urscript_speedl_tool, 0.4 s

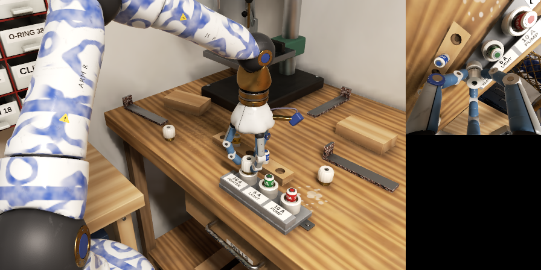R 90 496 684, 0 100 0, -69 -1 -72, 31, tips 0 -20 146, 19 14 146, -23 14 147. Base. Camera 1445, -2 53 85, 100 4 0

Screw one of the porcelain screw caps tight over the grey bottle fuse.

speedl(in_tool([0.000, 0.001, 0.000, 0.01, 0.00, -0.92]), a=5)
rq_move(186)
set_thumb([0.000, -0.009, 0.000])
set_index([0.007, 0.004, 0.001])
set_middle([-0.007, 0.006, 0.001])
set_base([0.000, 0.000, 0.000])
